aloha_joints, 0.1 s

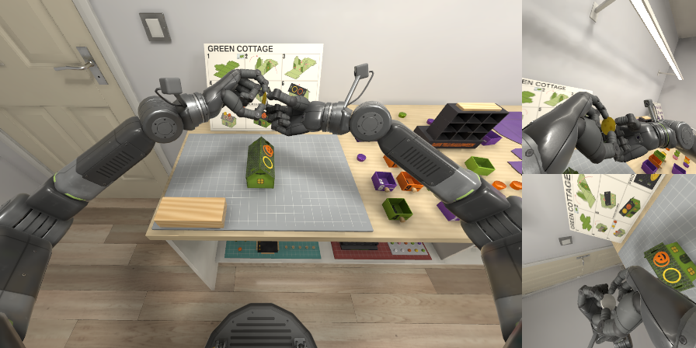R joints 64 42 -53 108 95 -32 121, 517 -3 270, 0 94 34, 64 26 -72, 18, tips 16 21 107, 18 63 109, 7 44 64, -10 42 57, -22 41 52. L joints 64 39 -52 108 76 -22 51, 514 -16 270, -1 -94 -34, -86 18 -47, 14, tips 17 -25 107, 17 -66 108, 7 -44 64, -10 -41 57, -22 -41 52. Torso joints 257. Base. Head 0 45. Camera 109 0 493, 65 0 -76, 0 -100 0
[1.123, 0.685, -0.912, 1.890, 1.325, -0.390, 0.891, 0.15, 0.017, -0.025, 0.107, 0.017, -0.066, 0.108, 0.007, -0.044, 0.064, -0.010, -0.041, 0.057, -0.022, -0.041, 0.052, 1.122, 0.739, -0.925, 1.876, 1.666, -0.557, 2.113, 0.19, 0.016, 0.021, 0.107, 0.018, 0.063, 0.109, 0.007, 0.044, 0.064, -0.010, 0.042, 0.057, -0.022, 0.041, 0.052, 0.257, 0.000, 0.000, 0.000, -0.001, 0.787]

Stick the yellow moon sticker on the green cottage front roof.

[1.122, 0.684, -0.912, 1.891, 1.322, -0.390, 0.893, 0.00, 0.017, -0.033, 0.104, 0.019, -0.057, 0.104, 0.007, -0.045, 0.063, -0.010, -0.042, 0.056, -0.021, -0.042, 0.051, 1.123, 0.738, -0.926, 1.876, 1.663, -0.558, 2.116, 0.21, 0.016, 0.019, 0.107, 0.018, 0.064, 0.108, 0.007, 0.044, 0.064, -0.011, 0.041, 0.058, -0.021, 0.040, 0.053, 0.257, 0.000, 0.000, 0.000, 0.001, 0.786]
